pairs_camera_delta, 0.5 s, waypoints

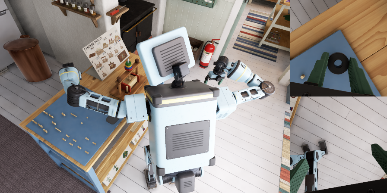R 504 -92 1362, -4 64 77, 98 -13 16, 110. L -536 -109 1401, -13 39 91, 96 -16 21, 34. Base. Camera 1892, 4 -65 -76

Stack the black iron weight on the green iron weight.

R: position x=+0 y=+0 z=+0 | L: position x=+127 y=-78 z=-72 rotation rx=-0.1 ry=+0.0 rz=+0.0 grip=-9
